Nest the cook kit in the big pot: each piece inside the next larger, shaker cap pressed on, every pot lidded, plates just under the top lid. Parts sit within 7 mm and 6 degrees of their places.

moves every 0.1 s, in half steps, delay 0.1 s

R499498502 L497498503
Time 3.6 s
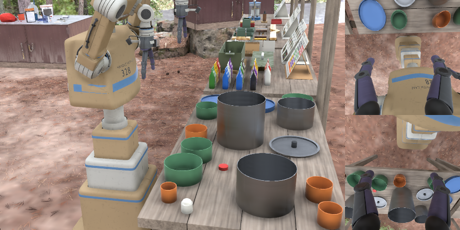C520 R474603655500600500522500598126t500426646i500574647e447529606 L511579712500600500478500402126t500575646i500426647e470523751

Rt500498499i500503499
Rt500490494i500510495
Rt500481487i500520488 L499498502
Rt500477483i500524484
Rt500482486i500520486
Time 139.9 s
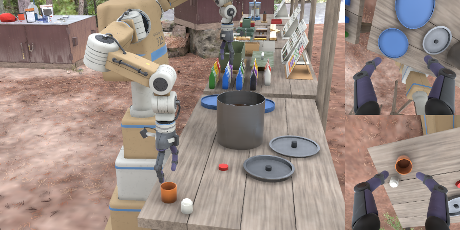C520 R493653528500600501545500589062t500460646i500539646e448557540 L567614742500600500526500403098t500558646i500443647e535524782

R499542502t500506500i500494500
R499534502t500503500i500496500
R499526504t500511498i500483497
R497512505t500505500i500495500
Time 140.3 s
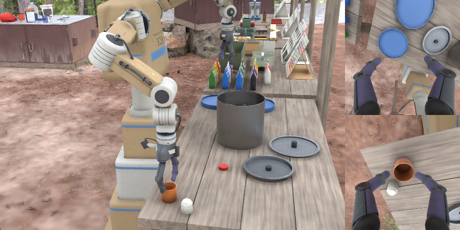C520 R493662528499600501545500589055t500464646i500536647e453556539 L567614742500600500526500403098t500558646i500443647e535524782

R499500502t500504500i500496500
Rt500508499i500488498
Rt500518496i500473492
R499494502t500526492i500462485
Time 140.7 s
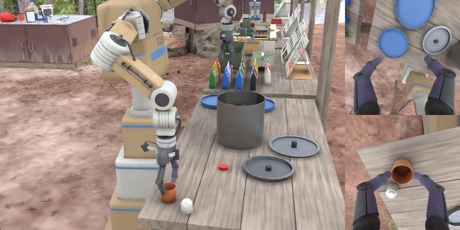C520 R493664528500600500545500589046t500467646i500531646e454556539 L567614742500600500526500403098t500558646i500443647e535524782

R499484502i500464485
R502466508t500526492i500464486
R509448516t500524493i500467488
R522436535t500522493i500469489
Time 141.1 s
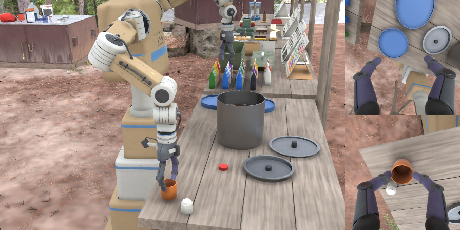C520 R494658530500600500545500589044t500468646i500530646e451556539 L567614742500600500526500403098t500558646i500443647e535524782

R536430557t500521494i500470490
R546436572t500520494i500471490
R550448580i500472491
R557452582
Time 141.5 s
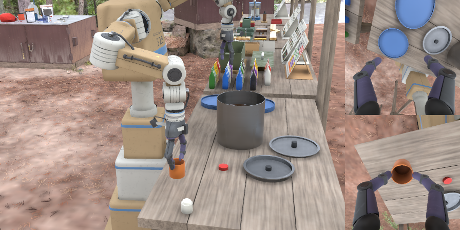C520 R502646541500600500545500589044t500468646i500530646e452555539 L567614742500600500526500403098t500558646i500443647e535524782

R559450581
R561450579t500519495
R562452576
R560452577
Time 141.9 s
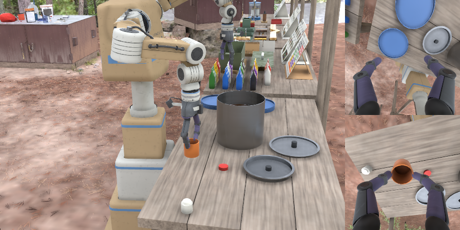C520 R515636558500600500545500589044t500468646i500530646e467552538 L567614742500600500526500403098t500558646i500443647e535524782

R557452580e590466519
R554452585e593450529
R548450586e590434540
R542450588i500473492e584428550
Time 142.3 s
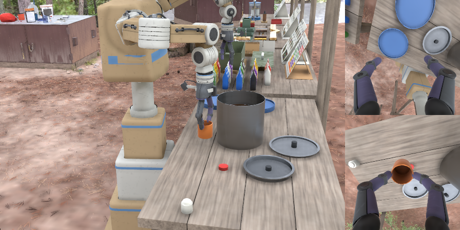C520 R527627575500600500545500589044t500468646i500530646e486544542 L567614742500600500526500403098t500558646i500443647e535524782

R542452586e577436556
R544452586e571438564
R548452585e566444569
R552456583
